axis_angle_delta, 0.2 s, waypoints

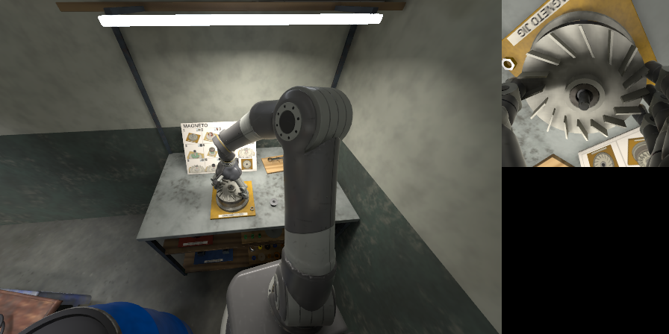R 539 102 96, 1 1 -100, 72 69 1, 140, tips 0 -84 176, 30 74 178, 0 80 179, -30 74 178. Camera 19 136 752, 69 -18 -70, -25 -97 0

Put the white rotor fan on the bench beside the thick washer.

position: 0.0 0.0 1.7; gripper: 12.5; thumb: 0.0 2.0 0.4; index: 0.0 -1.2 0.2; middle: 0.0 -0.9 0.2; ring: 0.0 -1.2 0.2
